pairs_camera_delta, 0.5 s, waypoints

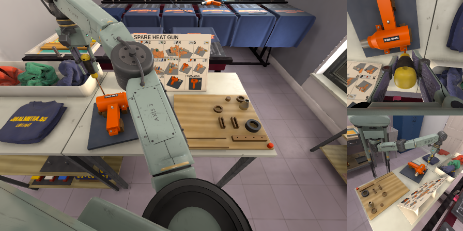R -349 -200 568, 0 70 72, -100 6 -6, 30. Base. Head 20 50. Camera 536, 0 -64 -77

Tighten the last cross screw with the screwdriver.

position x=+0 y=+5 z=+7 grip=-8 | base forward=+0 left=+0 turn_left=+0.0
